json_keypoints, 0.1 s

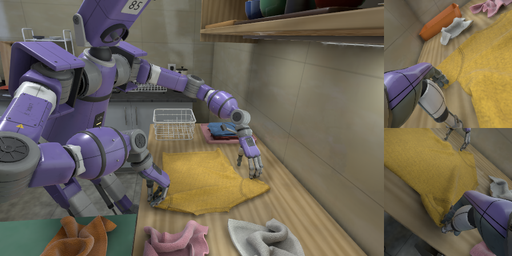R 337 -140 32, -22 -12 -97, 85 47 -25, 0, tips 15 42 126, 23 53 126, 3 52 127, -13 47 122. L 613 171 16, 0 0 -100, -62 78 0, 84, tips 15 3 125, 21 -96 125, 4 -96 125, -12 -97 121. Base. Camera 621 -664 528, -27 88 -38, 95 30 4
{"right": {"points": [362.9, -125.4, 148.2, 328.4, -145.1, 34.6, 345.3, -135.7, 29.6], "thumb": [15.1, 41.6, 125.9], "index": [22.6, 53.4, 126.3], "middle": [3.3, 51.5, 127.3], "ring": [-12.9, 47.0, 121.8]}, "left": {"points": [612.6, 171.4, 135.9, 580.6, 211.7, 15.8, 645.3, 130.7, 16.1], "thumb": [15.2, 2.5, 124.7], "index": [21.0, -96.0, 125.2], "middle": [4.0, -96.3, 125.1], "ring": [-12.4, -96.8, 121.4]}, "base": [0.0, 0.0, 0.000]}

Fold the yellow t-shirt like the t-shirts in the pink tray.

{"right": {"points": [362.6, -125.6, 148.1, 328.0, -145.3, 34.4, 344.9, -135.9, 29.4], "thumb": [17.0, 69.1, 115.3], "index": [20.0, 38.8, 120.0], "middle": [4.6, 41.4, 122.0], "ring": [-12.9, 47.5, 121.7]}, "left": {"points": [616.0, 173.6, 140.9, 584.1, 214.0, 20.9, 648.7, 133.5, 21.0], "thumb": [14.4, 2.4, 124.7], "index": [20.9, -95.9, 125.3], "middle": [4.0, -95.8, 124.7]}, "base": [0.0, 0.1, 0.000]}
